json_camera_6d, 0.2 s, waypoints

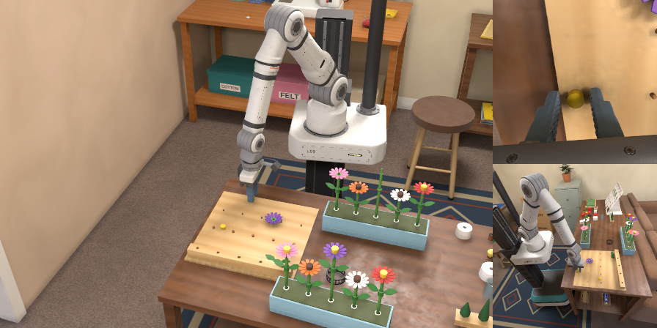R 21 105 2003, 3 81 59, -33 56 -76, 31. Base. Camera 1279, -3 -81 -58
{"arm": {"position": [0.021, 0.105, 2.003], "rotation": [0.942, 0.171, -0.289, -0.334, 0.564, -0.756], "gripper": 0.031}, "base": [0.000, 0.000, 0.000]}

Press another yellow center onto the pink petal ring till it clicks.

{"arm": {"position": [0.021, 0.109, 2.006], "rotation": [0.942, 0.172, -0.288, -0.334, 0.562, -0.757], "gripper": 0.031}, "base": [0.000, 0.000, 0.000]}
